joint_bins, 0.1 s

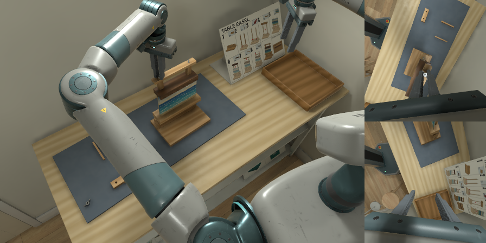R joints 104 50 -86 89 -81 105 145, 633 -365 390, 0 0 -100, 97 -25 -1, 69. L joints 107 25 -100 78 -76 90 8, 700 146 347, 2 0 -100, 69 72 1, 12. Torso joints 771. Base. Camera 11 326 1061, 53 -21 -82, -37 -93 -1

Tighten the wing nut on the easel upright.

128 128 128 128 128 128 128 137 128 128 128 128 128 127 100 1 129 128 128 128
